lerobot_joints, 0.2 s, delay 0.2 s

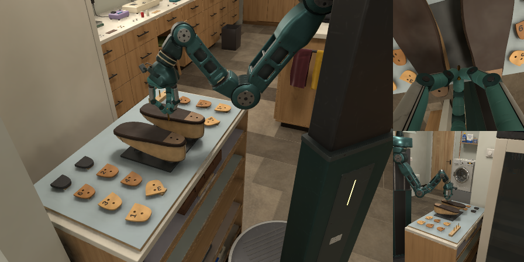R joints -64 26 117 16 -105 165, 244 399 168, 0 0 -100, -2 -100 0, 1, tips 0 -8 152, 8 5 152, -8 5 152. Torso joints 747. Base. Camera -594 615 664, 77 -29 -57, -38 -92 -5
{"j1.pos": -63.7, "j2.pos": 26.1, "j3.pos": 117.2, "j4.pos": 16.3, "j5.pos": -105.4, "j6.pos": 164.7, "grip.pos": 1, "thumb_x.pos": 0.0, "thumb_y.pos": -8.0, "thumb_z.pos": 152.4, "index_x.pos": 8.1, "index_y.pos": 4.7, "index_z.pos": 152.4, "middle_x.pos": -8.1, "middle_y.pos": 4.7, "middle_z.pos": 152.3, "t1.pos": 747.1, "forward.pos": 0.0, "left.pos": 0.0, "turn_left.pos": 0.0}

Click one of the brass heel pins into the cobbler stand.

{"j1.pos": -73.8, "j2.pos": 25.1, "j3.pos": 118.6, "j4.pos": 14.5, "j5.pos": -105.2, "j6.pos": 167.5, "grip.pos": 0, "thumb_x.pos": 0.0, "thumb_y.pos": -2.6, "thumb_z.pos": 149.4, "index_x.pos": -0.5, "index_y.pos": -0.1, "index_z.pos": 147.2, "middle_x.pos": 0.4, "middle_y.pos": 0.0, "middle_z.pos": 147.2, "t1.pos": 747.1, "forward.pos": 0.0, "left.pos": 0.0, "turn_left.pos": 0.0}
